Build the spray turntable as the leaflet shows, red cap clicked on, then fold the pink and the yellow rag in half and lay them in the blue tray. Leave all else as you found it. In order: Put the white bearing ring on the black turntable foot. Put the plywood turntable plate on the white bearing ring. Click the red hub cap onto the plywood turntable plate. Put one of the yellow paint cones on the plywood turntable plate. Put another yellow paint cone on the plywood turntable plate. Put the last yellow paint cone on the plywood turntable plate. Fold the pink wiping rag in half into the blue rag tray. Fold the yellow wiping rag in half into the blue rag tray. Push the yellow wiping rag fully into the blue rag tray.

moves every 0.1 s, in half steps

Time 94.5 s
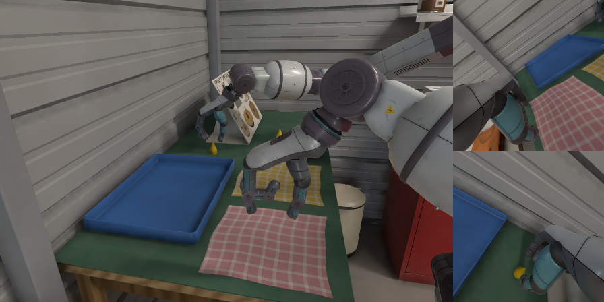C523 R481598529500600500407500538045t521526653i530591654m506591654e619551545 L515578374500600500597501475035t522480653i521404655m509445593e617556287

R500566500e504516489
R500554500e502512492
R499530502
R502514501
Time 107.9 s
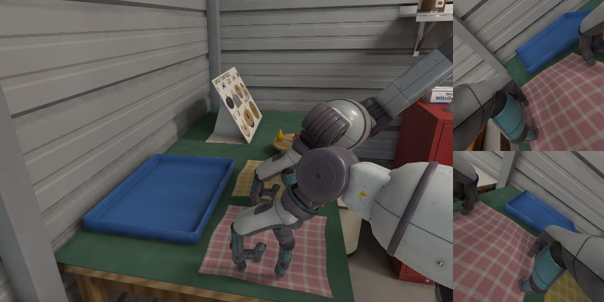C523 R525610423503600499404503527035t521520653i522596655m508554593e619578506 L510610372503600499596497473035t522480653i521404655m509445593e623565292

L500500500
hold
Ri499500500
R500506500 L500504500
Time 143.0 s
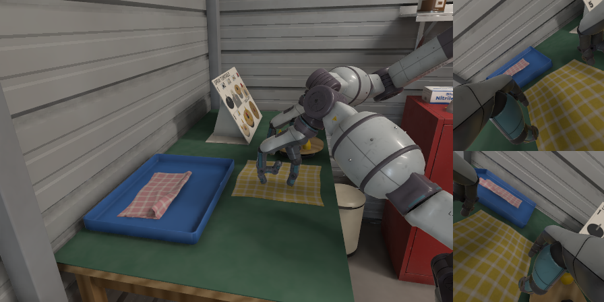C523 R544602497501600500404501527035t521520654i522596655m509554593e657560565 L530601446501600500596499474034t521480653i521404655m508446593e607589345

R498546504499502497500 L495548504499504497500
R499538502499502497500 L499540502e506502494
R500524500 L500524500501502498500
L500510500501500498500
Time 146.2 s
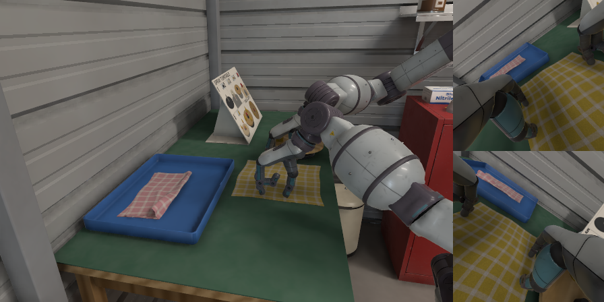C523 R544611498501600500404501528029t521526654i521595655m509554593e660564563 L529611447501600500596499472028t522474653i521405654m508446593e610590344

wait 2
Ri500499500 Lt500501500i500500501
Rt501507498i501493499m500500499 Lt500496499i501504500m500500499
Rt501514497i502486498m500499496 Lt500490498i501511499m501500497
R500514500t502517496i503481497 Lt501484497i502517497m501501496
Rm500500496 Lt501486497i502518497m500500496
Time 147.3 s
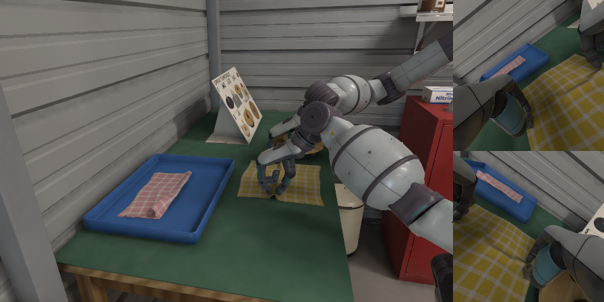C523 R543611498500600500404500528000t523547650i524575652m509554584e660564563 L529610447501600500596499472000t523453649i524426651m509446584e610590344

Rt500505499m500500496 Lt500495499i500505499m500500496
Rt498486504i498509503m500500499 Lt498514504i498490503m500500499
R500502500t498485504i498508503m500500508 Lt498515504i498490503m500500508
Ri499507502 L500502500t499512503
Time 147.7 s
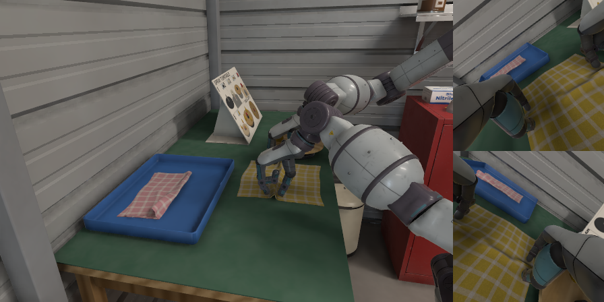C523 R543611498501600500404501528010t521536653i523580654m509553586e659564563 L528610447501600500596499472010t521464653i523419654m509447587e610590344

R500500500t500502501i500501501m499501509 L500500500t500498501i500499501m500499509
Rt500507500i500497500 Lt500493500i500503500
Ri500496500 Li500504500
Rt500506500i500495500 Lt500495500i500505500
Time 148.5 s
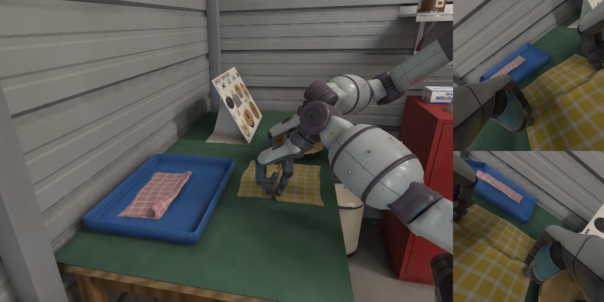C523 R543611498501600500404501528000t521547653i524573655m508554593e659564563 L528610447501600500596499472000t521453653i524427655m509446593e610590344

Rt500504500i501495500 Lt500496500i501505500
Rt500505500i500495500 Lt500496500i501505500
Rt500505500i500495500 Lt500496500i501505500
Rt500506500i501494500 Lt500495500i501506500
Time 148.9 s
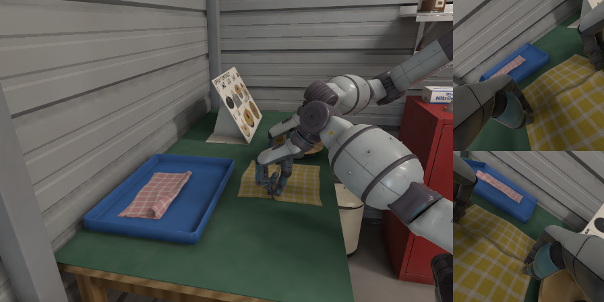C523 R543611498501600500404501528000t521549654i524570656m508554593e659564563 L528610447501600500596499472000t521451654i525431656m509446593e610590344

Rt500506499i501493499 Lt500493499i501506499
Rt500504499i500496499 Li501507498
Rt500510497i501491497m500500499
Rt501515495i502487496m501499496 Lt500490497i501511497m500500497
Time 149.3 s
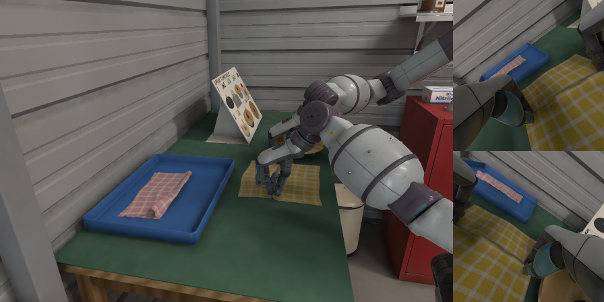C523 R543610498501600500404501528000t521548655i525566655m508554592e659564563 L528610447501600500596499472000t521450654i525431656m509446593e610590344

Rt501518494i502486495 Lt501486495i502515495m500501496
Rm500500496 Lm500501496
Rm500500496 Lm500500496
Ri502486496m500500496 Lm500500496
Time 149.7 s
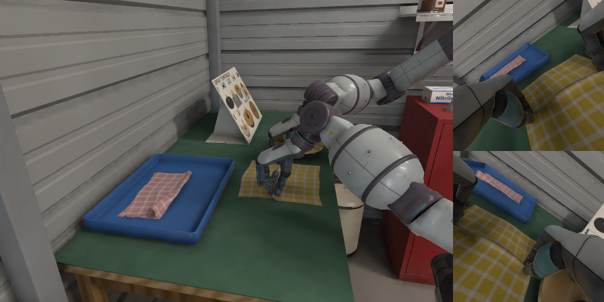C523 R543610498501600500404501528000t521548655i525566655m509554586e659564563 L528610447501600500596499472000t521451654i524432656m509446587e610590344

Rm500500496 Lm500500496
Rm500500496 Lm500500496
Rm500500496 Lm500500496
Rm500500496 Lm500500496
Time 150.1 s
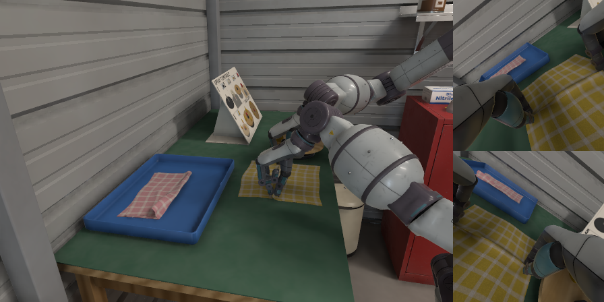C523 R543610498501600500404501528000t521550654i524568656m509554582e659564563 L528610447501600500596499472000t521451654i524432656m509446583e610590344

R500496500m500501497 L500494500m500499497
R500486500 L500486500
R500478500m500502499 L498478499m500498498
R501474503 L499474497
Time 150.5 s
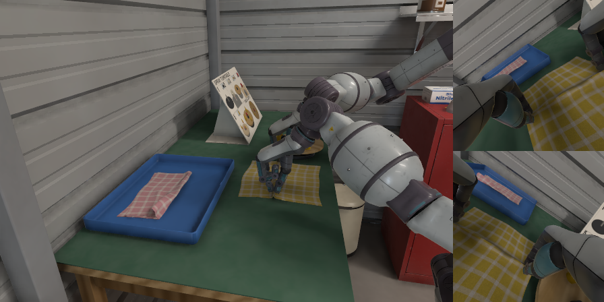C523 R543608498501600500404501528000t521550654i524568656m509555579e659563563 L528608446501600500596499472000t521451654i524432656m509445579e609589344

R501478503 L499476497
R501482503 L501482498
R501490503 L500490500
Lt501485495
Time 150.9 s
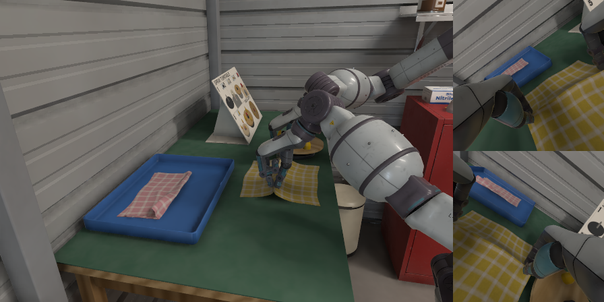C523 R543604499501600500404501528000t521550654i524568656m509556578e658562564 L528603446501600500596499472000t521450654i524432656m509444578e607589344

R500500500
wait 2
Rt502516495i503486495 Lt501487496i502513496m500500501
Rt501502499i500498499m500499504 Lt500500498i500501499m500501505
Rt500481500i497521501m500498509 Lt500519500i497479501m500502509
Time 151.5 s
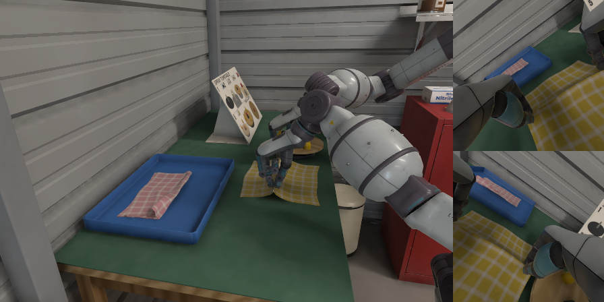C523 R543604499501600500404501528000t521550654i525569656m509556580e658562564 L528603446501600500596499472000t521451654i524432656m509444580e607589344

Rt501474499i497527499m500499508 Lt501524500i497473499m500500507
Rt501476500m500499509 Lt500527500i497476499m500501509
Rt500484499i499512498m500500507 Lt500515499m500500507
Li500496499
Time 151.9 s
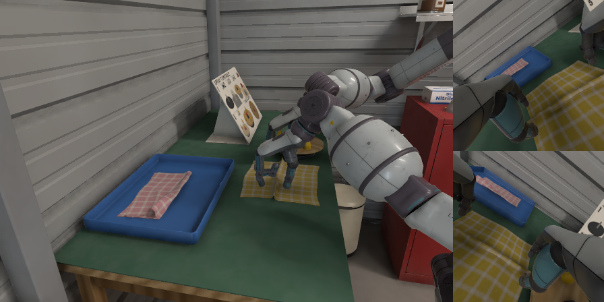C523 R543604499501600500404501528031t522524654i522595655m509554591e658562564 L528603446501600500596499472032t521478654i521405655m509446592e607589344

hold
hold
hold
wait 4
R510512494 L510512499
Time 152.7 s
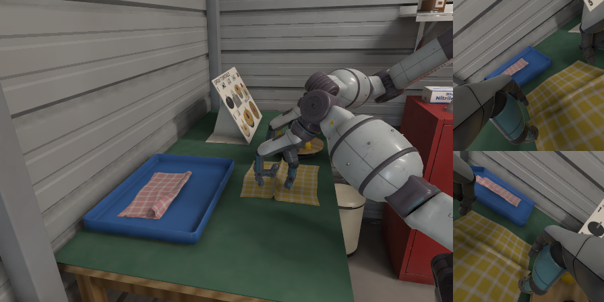C523 R543604499501600500404501528036t521520653i521596655m509554593e658562564 L528603446501600500596499472035t521480653i522404654m509446593e607589344

R516522491 L519524499
R514526492 L516526500
R504518497 L506518501
R500516500 L500516500
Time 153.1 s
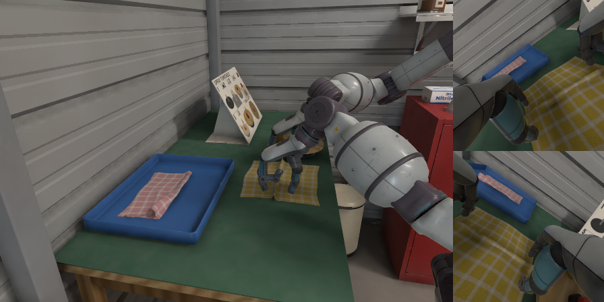C523 R546608497501600500404501528036t521520653i521597655m509554593e661564564 L531608446501600500596499472035t521480653i522404654m509446593e610590343

R500512500 L500512500
hold
R500500500
L500500500
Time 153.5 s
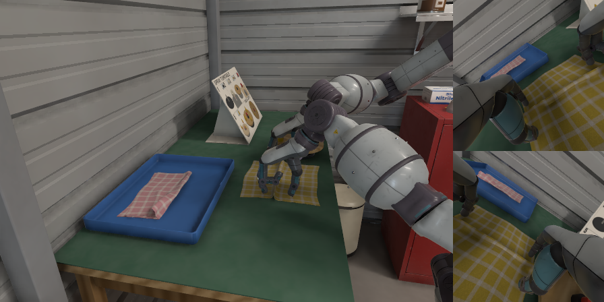C523 R546610497501600500404501528036t521520653i521597655m509554593e661564563 L531609446501600500596499472035t521480653i522404654m509446593e611590343

hold
R500502500 L500502500
R500506500 L500506500
R500510500 L500510500
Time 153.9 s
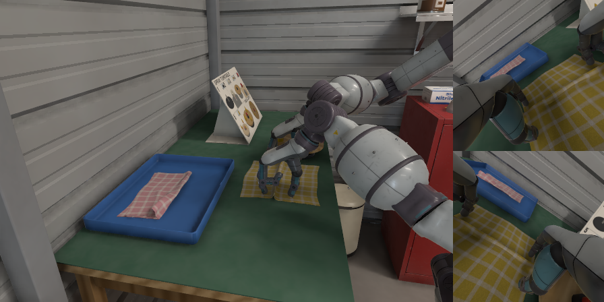C523 R546611497501600500404501528036t521520653i521597655m509554593e661564563 L531610446501600500596499472035t521480653i522404654m509446593e611591343

R500512500 L500512500
R500512500 L500512500
R500514500 L500516500
R500514500
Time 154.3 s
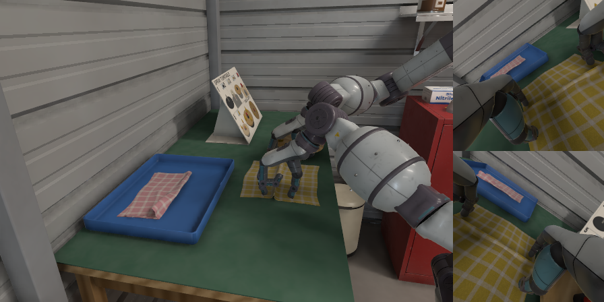C523 R546611497500600500404500528035t521520653i521597654m509554593e661565563 L531611446500600501596500472035t521480653i521404654m509446593e612591343

L500514500
Li500500501
Lt500501500
Ri500499501
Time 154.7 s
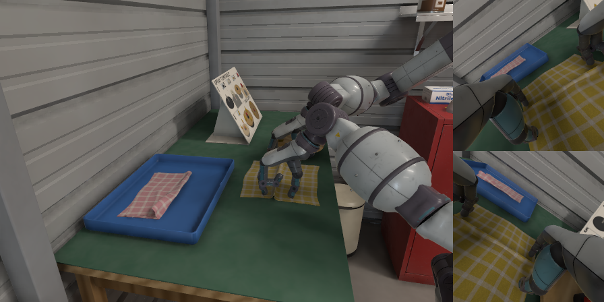C523 R546611497500600500404500528035t521520653i521597654m509554593e661565563 L531611446500600501596501472035t521480653i521404655m509446593e612591343

Rt500504500 Lt500498500i500501500
Rt500506500i500495500 Lt500496500i500505500
R499512502i501494500 L498512499
R499512502 Lt501496500
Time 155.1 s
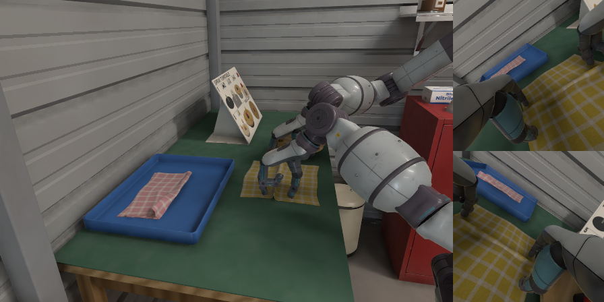C523 R546611497499600500404499528034t521522653i521596655m509554593e662565563 L531611446500600501596501472033t521478653i521404655m509446593e612591343

Lt501496500
Ri501494500 L500512500t500496500i500505500
R500510500 Lt500496500i501505500
Rt501507499i501492499m500500499
R500512500t501513498i502485498m500499496 Li500504500
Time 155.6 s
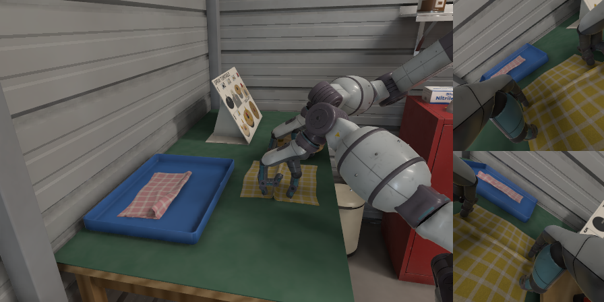C523 R545611497499600500404499528029t521525653i521595655m509554593e661565563 L531611446500600501596501472030t521476653i521405655m509446593e612591343

Rt502517496i503480496 Lt501491499i502511499m500500497
Rt501514497i503480496m500500496 Lt501484497i502517497m500501496
R504512497t500507499i502486498m500500496 Lt501483496i503520496m500501496
R503510499t499486503i499508502m500500503 Lt501488498m500500496
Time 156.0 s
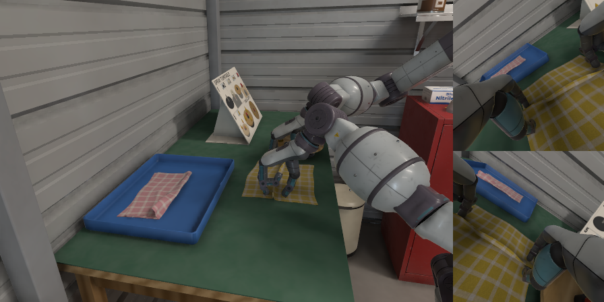C523 R545611497499600500404499528005t523542650i523581652m509554587e662565563 L530611446500600501596501472011t522462651i523415653m509446589e612591343

R500500500500500500500i498511503m500500503 L500500500500500500500t499511502i499496501m500500503
Rt499487502i498513502 Lt499515503i498489503m500500503
Rt499491501i498510501m500501502 Lt499515503i498488503
Rt499494501i499507501m500501502 Lt499509502i499497501m499499502
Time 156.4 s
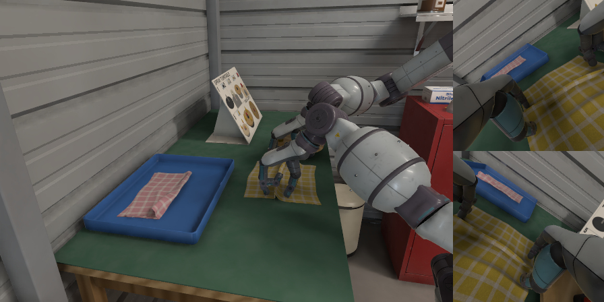C523 R545611497499600500404499528024t522528653i522591655m509554591e662565563 L530611446499600501596501472023t522472653i522411655m509446591e612591343

Rt499495501 Lt500506501i500499500
Lt500504500
Rt500502500i500497500 L500504500t500496500i501505500
R500508500t500506500i501491499 L500508500t500494500i501506500
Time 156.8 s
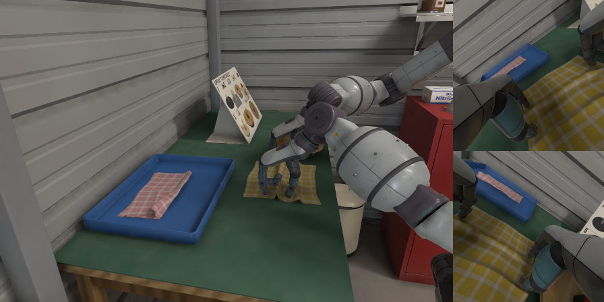C523 R545611497499600500404499528028t521526654i521593656m509555592e662565563 L530611446500600501596501472026t521474654i522411655m508446593e612591343

R500510500 L500510500i501507500
Ri501491499 Lt500497499i500504499
Rt500502499i500498499 Lt501489498i501510498m500500498
R496512503t501509498i501492498m500500499 L497512501t501483496i502516496m501501496
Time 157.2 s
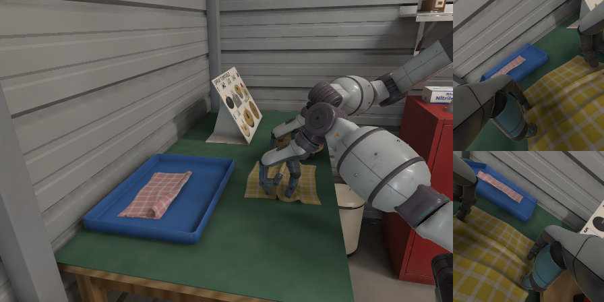C523 R545611497499600500404500528022t521528653i523585654m509555592e661565563 L531611446500600501596500472019t521472653i523420654m508446591e612591343

Rt502516497i502486497m500499496 L497512501t502479495i503517495
Rt502520496i502484496 Lm500500496
R496508503i502489497m500500496 Li500505499m500500496
Rt501512497i501494499m500500496 Lt500495500i499501501m500500496
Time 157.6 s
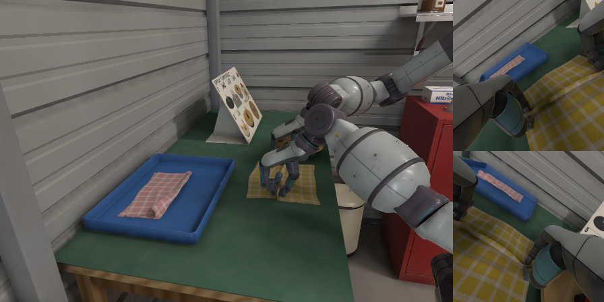C523 R545612497500600500404500528000t522544650i525569650m509554587e661565563 L531611446500600501596500472000t523456650i525433650m509446586e612591343

Rt500504500i500499501m500500496 L497504501t500498501i500499502m500500496
Rt500501500i500502501m500500496 Lt500499501i500497502m500500496
Rt499499501i499503502m500500496 Lt499500501i499497502m500500496
Rt499497501i499504502m500500496 Lt499502501i499496501m500499497
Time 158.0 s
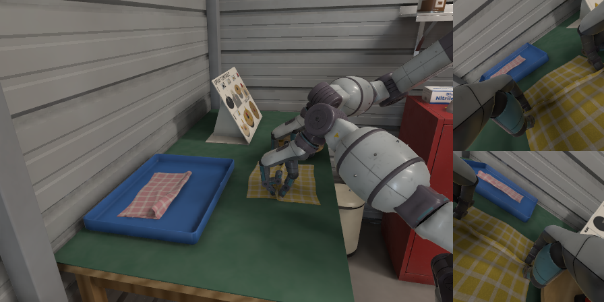C523 R545611497499600500404499528000t522545651i525569652m509554582e662565563 L530611446500600501596500472000t522456651i525431653m509446581e612591343

Rt499495502i499505502m500501498 L498504499t499503501i499496501m500499500
R499502502m500501501 L498502499t499503501i499496501m500500503
R499500502t500500501i500501501m500500503 L500500500t499499500i500501500m500500504
Rt500505499i500496499m500500501 Lt500495499i501505499m500500501
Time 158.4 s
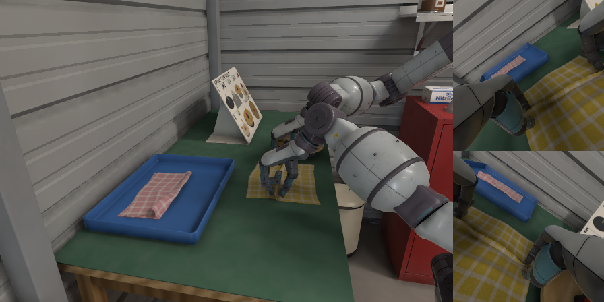C523 R545611497499600500404499528000t522543652i525572653m509555582e662565563 L530611446500600501596500472000t522457652i524428653m509446583e612591343

Ri501494499m500501498 Li501506499m500499498
Rt501506499 Lt500495499m500500497
Rt500504499m500501497 Li500503499m500499497
Rt500504499i500496499 Lt500496499i500504499
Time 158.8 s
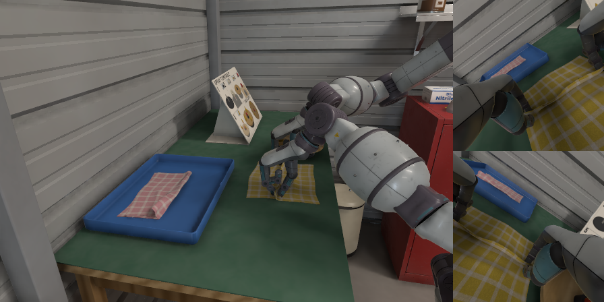C523 R545611497499600500404499528000t522547651i525569653m509556579e662565563 L530611446500600501596501472000t522453651i525432653m509444580e612591343

Rt500505499i500495499 Lm500499498
hold
L500502500t500495499i501504499
Rt501506498i501494498 L500504500
Li501505499
Lt500494499
hold
Li500506498
R500500500 L500502500t500493498i501507498
